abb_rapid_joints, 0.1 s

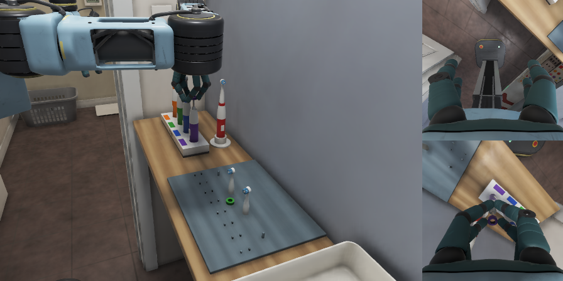R joints 89 56 -86 100 91 -94 -51, 480 -257 186, -3 0 -100, -10 100 0, 0, tips 19 -4 131, 19 9 131, -19 17 131, -19 -17 131. L joints 101 11 -79 115 -74 97 16, 283 -35 278, 0 0 -100, 0 -100 0, 112, tips 19 66 131, 19 -66 131, -19 -66 131, -19 66 131. Torso joints 766. Base. Camera -175 -763 494, 73 48 -48, 56 -83 2
T_ROB_R: MoveAbsJ [88.7,55.8,-86.0,100.2,90.9,-94.5,-51.3], vmax, fine, tool0;
T_ROB_R: g_MoveTo 0.0;
T_ROB_R: Set_thumb [18.6,-4.3,131.2];
T_ROB_R: Set_index [18.6,9.3,131.3];
T_ROB_R: Set_middle [-18.6,16.9,131.2];
T_ROB_R: Set_ring [-18.6,-17.1,131.2];
T_ROB_L: MoveAbsJ [101.4,11.3,-78.8,115.3,-74.1,97.1,16.2], vmax, fine, tool0;
T_ROB_L: g_MoveTo 111.7;
T_ROB_L: Set_thumb [18.6,66.1,131.0];
T_ROB_L: Set_index [18.6,-66.1,131.0];
T_ROB_L: Set_middle [-18.6,-66.1,131.0];
T_ROB_L: Set_ring [-18.6,66.1,131.0];
Set_torso [765.9];
Set_base [0.0,0.0,0.0];

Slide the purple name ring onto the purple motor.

T_ROB_R: MoveAbsJ [87.4,56.0,-86.5,100.5,89.9,-93.1,-51.2], vmax, fine, tool0;
T_ROB_R: Set_thumb [18.6,-2.9,130.7];
T_ROB_R: Set_index [18.6,6.7,131.0];
T_ROB_R: Set_middle [-18.6,15.3,130.3];
T_ROB_R: Set_ring [-18.6,-15.4,130.3];
Set_base [0.1,0.2,0.0];
